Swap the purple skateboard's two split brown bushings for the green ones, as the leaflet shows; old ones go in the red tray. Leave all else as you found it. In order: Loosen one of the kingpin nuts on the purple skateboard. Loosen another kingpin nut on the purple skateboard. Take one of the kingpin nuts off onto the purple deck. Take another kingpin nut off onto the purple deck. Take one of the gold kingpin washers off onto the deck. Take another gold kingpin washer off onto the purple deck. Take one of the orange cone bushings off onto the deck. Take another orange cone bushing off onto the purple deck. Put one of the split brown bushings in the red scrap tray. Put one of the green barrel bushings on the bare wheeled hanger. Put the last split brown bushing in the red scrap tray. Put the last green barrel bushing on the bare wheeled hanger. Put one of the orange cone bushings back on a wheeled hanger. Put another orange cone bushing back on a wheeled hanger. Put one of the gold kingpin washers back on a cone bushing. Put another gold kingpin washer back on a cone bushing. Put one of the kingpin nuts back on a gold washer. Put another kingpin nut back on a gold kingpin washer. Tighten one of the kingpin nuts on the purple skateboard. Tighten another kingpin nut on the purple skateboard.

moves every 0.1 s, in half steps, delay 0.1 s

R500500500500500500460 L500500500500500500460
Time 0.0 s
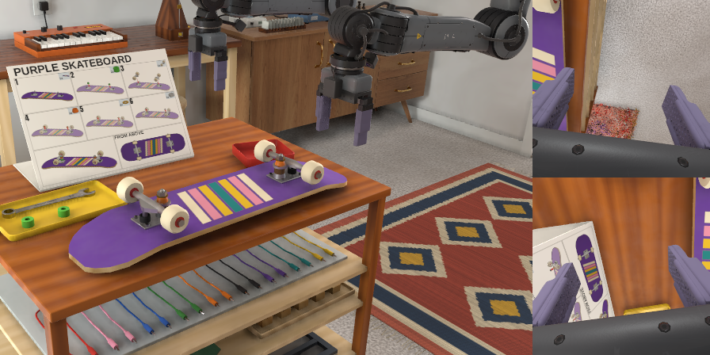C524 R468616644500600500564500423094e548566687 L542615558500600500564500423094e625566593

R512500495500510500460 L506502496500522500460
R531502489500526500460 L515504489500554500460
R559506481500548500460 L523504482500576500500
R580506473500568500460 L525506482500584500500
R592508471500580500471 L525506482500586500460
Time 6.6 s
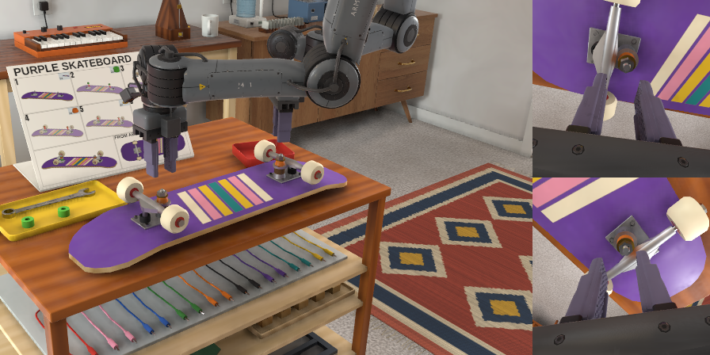C524 R514636603500600500479500598032e581579648 L453636548500600500574500567032e531579531

R497516501e488528516 L500516500e503528521
R499502502 Le503510512
hold
hold
hold
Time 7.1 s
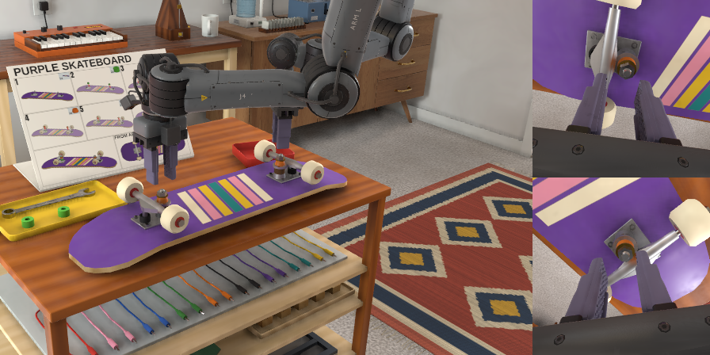C524 R514638603500600500479500598032e580583650 L453638548500600500574500567032e531582534

R499520506 L500512509500502500500
R502540510500502500500 L499522515
R505542504 L500528509500502500500
R504532502 L500530504
R499518502 L499526502
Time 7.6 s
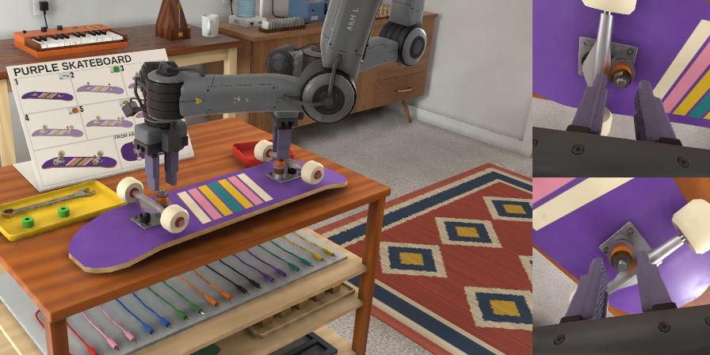C524 R515646604500600500480501598032e587584640 L453644550500600500575500566032e529582526

L500520500
L499512502
R500500500
L500500500
R500500500500500500468 L501500498500500500468
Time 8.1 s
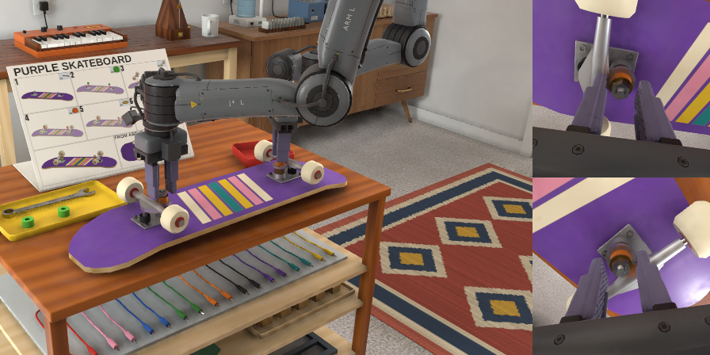C524 R514647605500600500480500598032e587584639 L453647550500600500575500566032e528582521

hold
R500500500
hold
hold
hold
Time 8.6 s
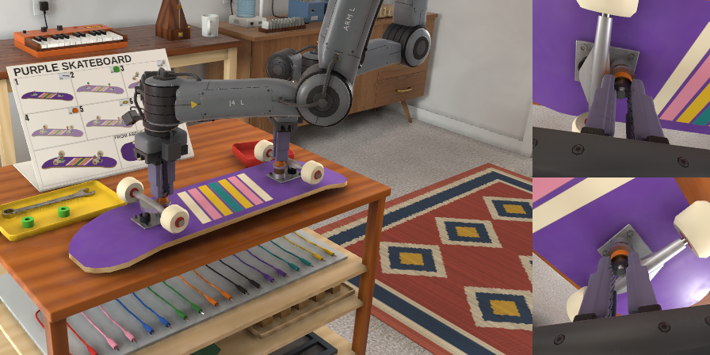C524 R514647604500600500480500598016e587584639 L453647550500600500575500566016e528582521

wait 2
R500502500500454500500 L502500501500454500500
R500502500500408500500 L502500501500408500500
R500502500502392501500 L502500501500392500500
R502500501502390501500 L502500501501390498500
R500500500500390500500 L502500501501390498500
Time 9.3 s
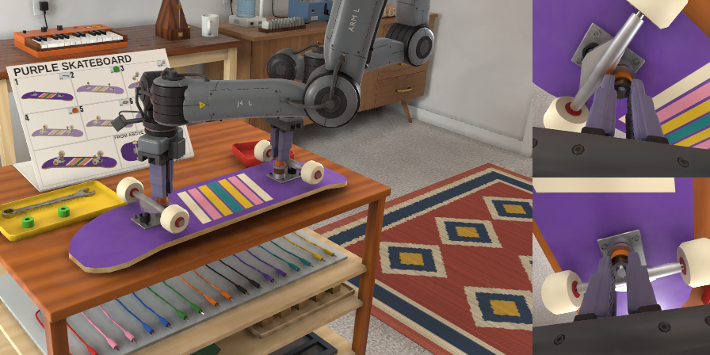C524 R514647604500600500425500566016e591583642 L453647550500600500520500598016e533583523

R500500500500390500500 L502500501500390500500
R500500500500390500500 L500500500500390500500
R500500500500390500500 L500500500500388500500
R500500500500390500500 L500500500500388500500
R500500500500392500500 L500500500500390500500
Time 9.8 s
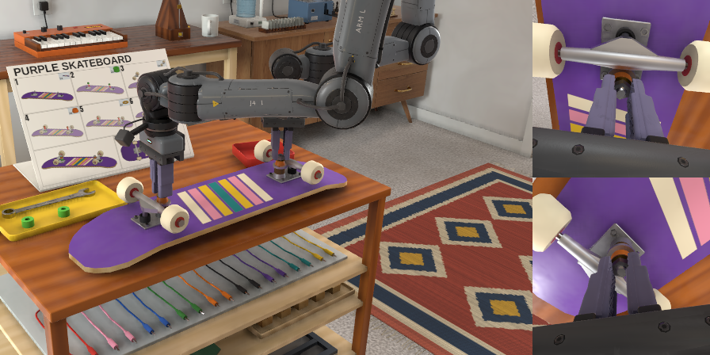C524 R514647604500600500406500467016e595583644 L453647550500600500424500565016e538584523

R500500500500392500500 L500500500500392500500
R500500500500392500500 L502500501500392500500
R500500500500392500500 L502500501500392500500
R500500500500392500500 L502500501500392500500
R500500500500390500500 L502500501500392500500
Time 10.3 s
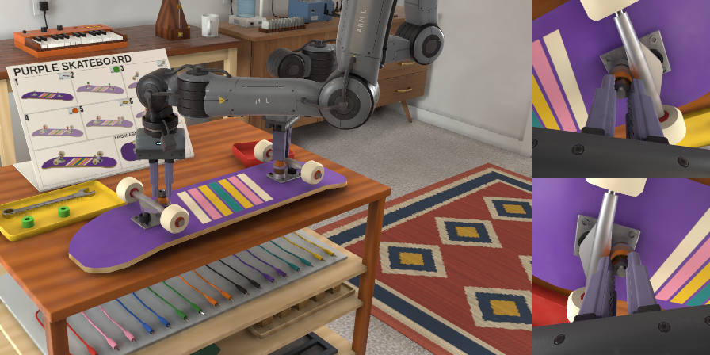C524 R515646604500600500481500402016e596583643 L453647550500600500406500467016e539584523

R500500500500390500500 L502500501500392500500
R500500500500392500500 L502500501500392500500
R500500500500392500500 L502500501500392500500
R500500500500392500500 L502500501500392500500e482498514
R500500500500392500500 L502500501500392500500
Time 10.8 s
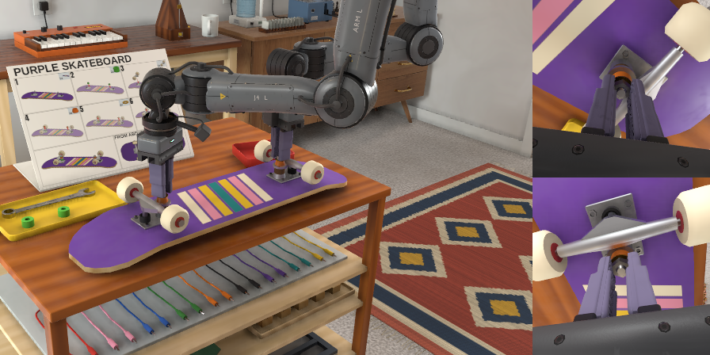C524 R515646605500600500576500435016e594583641 L453646550500600500481500402016e536583525

R500500500500392500500 L502500501500392500500
R500500500500392500500e471504491 L502500501502392501500
R500502500502392501500 L502500501502390501500
R501502498502392501500 L502500501501390498500
R501500498500392500500e487502496 L502500501501392498500e484498515
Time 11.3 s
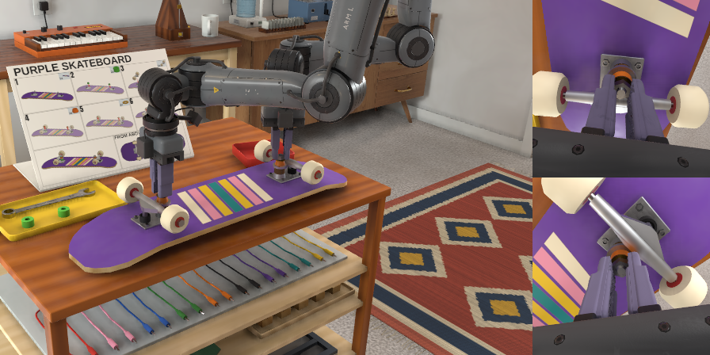C524 R514646605500600500594500533016e587584638 L453646550500600500576500435016e531582531

R501500498500390500500e497502496 L502500501500392500500e496500505
R501500498500390500500e498500499 L502500501500392500500e500500500
R500500500500392500500e500500500 L502500501500392500500e501500498
R500500500500392500500e502500501 L502500501500392500500e501500498
R500500500500400500513e500500500 L502500501500400500513e503500499
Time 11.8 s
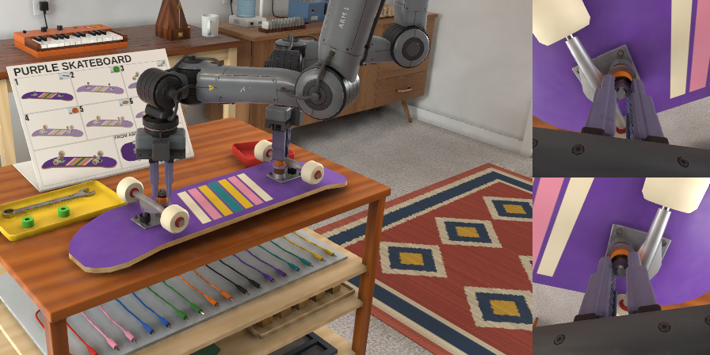C524 R514646605500600500529500596016e587584638 L453646550500600500597500523016e530582531

R500502500500436500500 L502500501500438500500
R500502500500476500500 L502500501500478500500
hold
hold
hold
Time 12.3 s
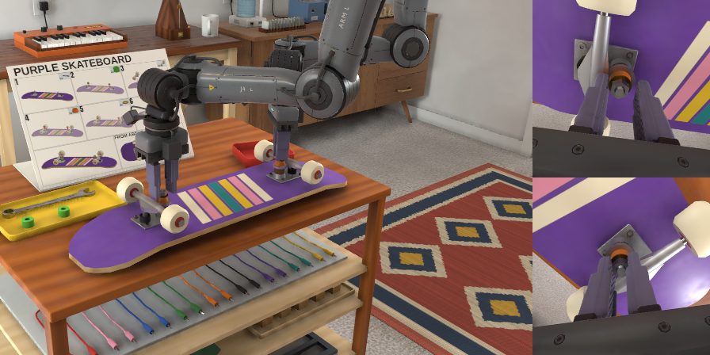C524 R514646604500600500479500598016e586584638 L453646550500600500575500566029e530582531

L497500501
R502500501
hold
hold
hold
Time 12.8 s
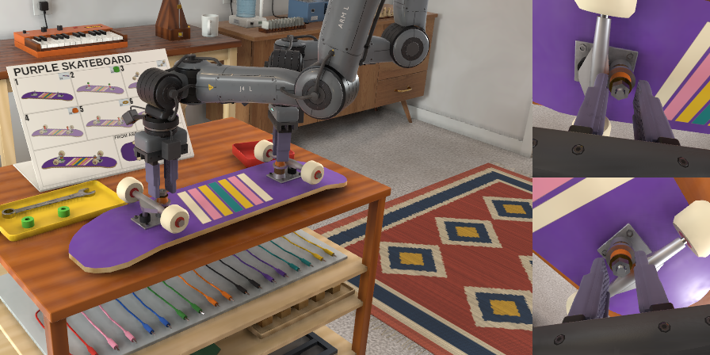C524 R515646605500600500480500598029e586584638 L453646550500600500575500566029e530582531

R500500500500548500500 L500500500500546500500
R500500500500594500500 L500500500500592500500
R501500498500608500500 L503500499500608500500
R500498500500608500500 L501500498500610500500
R500500500500608500500 L498500499500608500500
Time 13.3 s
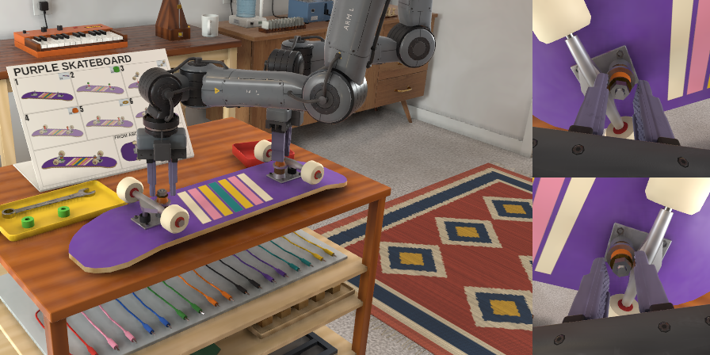C524 R515646604501600500554500584029e591584639 L453646550500600499600500495029e534583526

R500500500499608502500 L500500500501608498500
R500500500502608501500 L500500500503608499500
R500500500502608501500 L502500501502608501500
R500500500500608500500 L500500500502608501500
R499500502500608500500 L500500500500608500500
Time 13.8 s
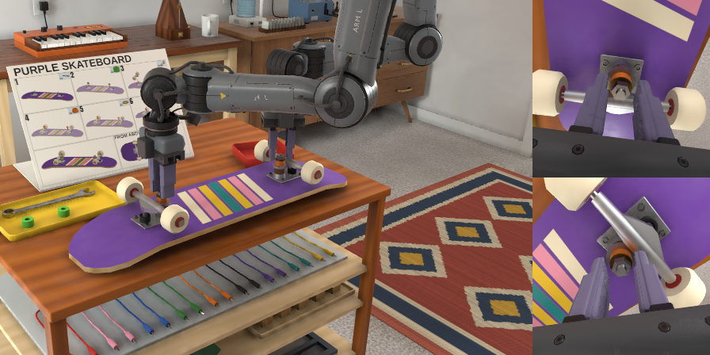C524 R515646604501600500600499496029e595583641 L453646550500600500546500411029e538584524

R498500499500608500500 L500500500500608500500
R500500500500608500500 L500500500500608500500
R500500500502608501500 L499500502500608500500
R500500500502608501500 L500500500500608500500
R499500502500608500500 L498500499500608500500
